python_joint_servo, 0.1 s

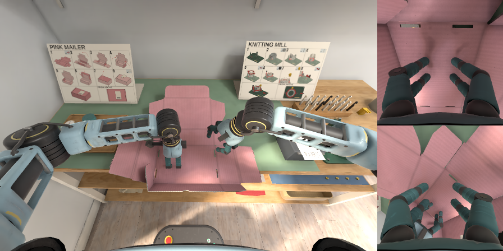R joints 67 55 -76 127 -114 74 34, 433 -111 908, 28 26 -92, -74 -55 -38, 44, tips 19 -29 131, 19 31 132, -19 30 131, -19 -30 131. L joints 68 30 -87 108 -110 87 78, 395 54 828, -1 -2 -100, 100 0 -1, 39, tips 19 28 131, 19 -28 131, -19 -28 131, -19 28 131. Torso joints 676. Base. Head 0 51. Camera 130 -2 1371, 63 0 -78, 0 -100 0
right.servo_j([1.168, 0.955, -1.329, 2.215, -1.992, 1.284, 0.600])
right.gripper.move(0.044)
right.move_thumb(0.019, -0.029, 0.131)
right.move_index(0.019, 0.031, 0.132)
right.move_middle(-0.019, 0.030, 0.131)
right.move_ring(-0.019, -0.030, 0.131)
left.servo_j([1.186, 0.529, -1.525, 1.887, -1.925, 1.514, 1.358])
left.gripper.move(0.039)
left.move_thumb(0.019, 0.028, 0.131)
left.move_index(0.019, -0.028, 0.131)
left.move_middle(-0.019, -0.028, 0.131)
left.move_ring(-0.019, 0.028, 0.131)
torso.move(0.676)
base.move(0.000, 0.000, 0.000)
head.move(0.001, 0.889)

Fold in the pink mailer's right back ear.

right.servo_j([1.081, 1.212, -1.288, 2.191, -1.817, 0.900, -0.034])
right.gripper.move(0.032)
right.move_thumb(0.019, -0.028, 0.131)
right.move_index(0.019, 0.029, 0.132)
right.move_middle(-0.019, 0.028, 0.131)
right.move_ring(-0.019, -0.028, 0.131)
left.servo_j([1.163, 0.511, -1.556, 1.858, -1.967, 1.493, 1.359])
